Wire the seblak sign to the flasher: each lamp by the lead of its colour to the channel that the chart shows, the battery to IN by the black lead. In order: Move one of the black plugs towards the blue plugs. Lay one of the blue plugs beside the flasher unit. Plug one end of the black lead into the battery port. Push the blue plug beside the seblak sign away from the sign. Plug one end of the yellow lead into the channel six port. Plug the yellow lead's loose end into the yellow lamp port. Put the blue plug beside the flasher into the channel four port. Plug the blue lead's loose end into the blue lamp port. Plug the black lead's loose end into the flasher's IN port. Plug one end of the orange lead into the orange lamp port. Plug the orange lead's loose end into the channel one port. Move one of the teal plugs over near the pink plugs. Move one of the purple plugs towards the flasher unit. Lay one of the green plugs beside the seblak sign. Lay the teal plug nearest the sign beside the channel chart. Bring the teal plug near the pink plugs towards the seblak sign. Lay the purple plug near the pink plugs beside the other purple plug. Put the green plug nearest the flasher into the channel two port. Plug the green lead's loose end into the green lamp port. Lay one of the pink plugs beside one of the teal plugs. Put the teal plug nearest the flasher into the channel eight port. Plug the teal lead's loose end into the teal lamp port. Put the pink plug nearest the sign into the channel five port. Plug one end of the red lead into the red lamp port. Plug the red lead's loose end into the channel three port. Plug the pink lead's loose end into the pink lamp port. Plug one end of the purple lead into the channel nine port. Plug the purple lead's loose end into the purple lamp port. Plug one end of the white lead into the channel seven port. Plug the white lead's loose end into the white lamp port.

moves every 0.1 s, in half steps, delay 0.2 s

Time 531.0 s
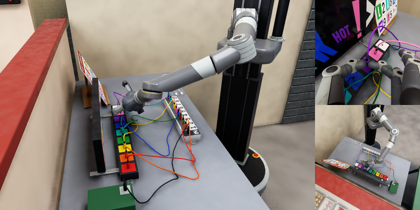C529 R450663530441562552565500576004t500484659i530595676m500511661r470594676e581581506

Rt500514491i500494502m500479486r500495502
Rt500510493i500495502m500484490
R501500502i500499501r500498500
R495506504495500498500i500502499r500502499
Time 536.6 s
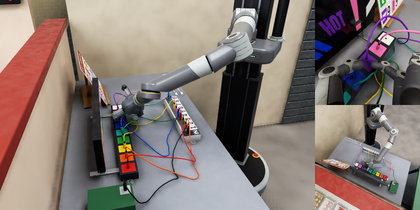C529 R451666529443568545565504576017t500478657i530622659m500519660r470625657e579575506

R505428496t500501500
R504418505500498496500
R509408511498494490500
R521404528497486479500e504378518
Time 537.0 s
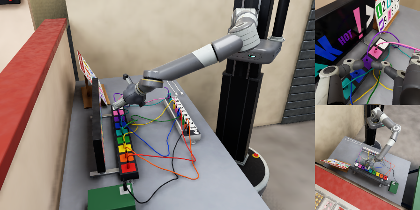C529 R453650528443569545564503576016t500479658i530622659m500519660r470625657e583563505

R530408543495476469500e500366530
R536420552496470467500e495366544
R538428555495466465500e492372556
R540434555493464466500e490388561
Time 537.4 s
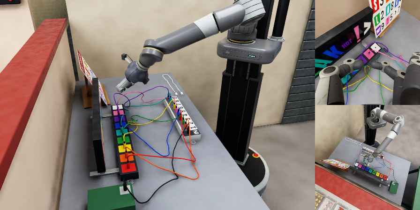C529 R459630536451581533550495587016t500479658i530622659m500519660r470625657e584534512

R539434557495464469500e494398564
R539436557496464471500e492400576
R541436556497462473500e491398592
R542432560496460477500
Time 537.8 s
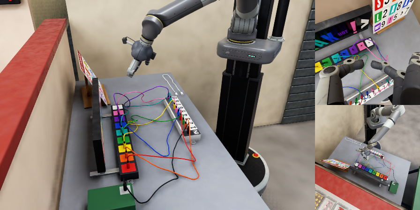C529 R469616548464592518521490597016t500479658i530622659m500519660r470625657e583509527

R543430562496458477500
R547434567497454479500
R552446573496448482500
R558464577497444484500
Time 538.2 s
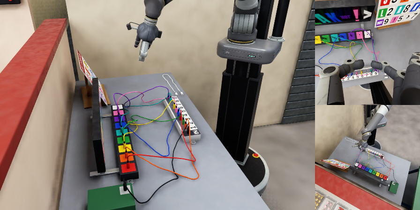C529 R479601561475597505486492599016t500479658i530622659m500519660r470625657e584488551

R560494580496442486500
R558526577495444489500
R552550571495448494500
R549562566495452498500
